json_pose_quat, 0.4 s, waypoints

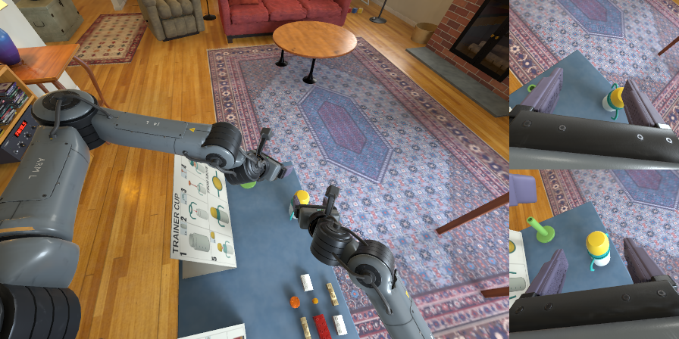R 555 96 250, 65 44 -62, 57 -82 0, 80. L 584 245 299, 77 -1 -64, -1 -100 0, 84. Head 38 54. Camera 218 46 819, 46 37 -81, 62 -78 0
{"right": {"position": [0.555, 0.096, 0.250], "rotation": [0.127, -0.859, -0.267, -0.417], "gripper": 0.080}, "left": {"position": [0.584, 0.245, 0.299], "rotation": [0.003, 0.907, -0.002, 0.422], "gripper": 0.084}, "head": [0.670, 0.937]}

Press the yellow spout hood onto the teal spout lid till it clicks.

{"done": true}
